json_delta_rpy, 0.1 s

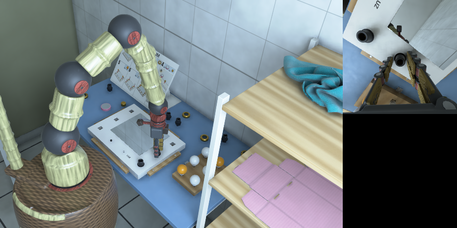R 416 -198 58, 1 0 -100, 96 27 1, 38. Base. Camera -645 -665 1307, 70 27 -66, 40 -92 5

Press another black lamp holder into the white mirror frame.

{"arm": {"position": {"x": 1.2, "y": -0.8, "z": 9.5}, "rotation": {"roll": 0.0, "pitch": 0.1, "yaw": 1.7}, "grip": 0.39}}
